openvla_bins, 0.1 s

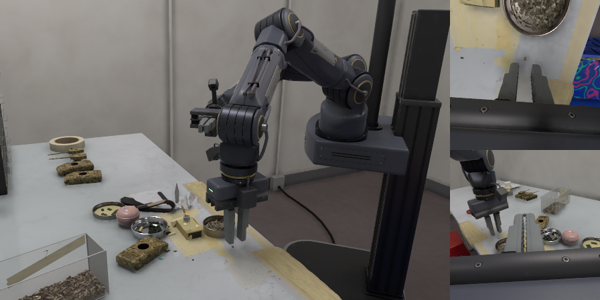R -51 -54 961, -17 30 -94, -98 -8 15, 3. L 21 167 770, -3 95 31, 88 -12 46, 16. Camera 426, 3 -95 -31

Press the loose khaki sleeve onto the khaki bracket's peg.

128 128 128 128 128 128 0 128 132 129 128 124 127 37
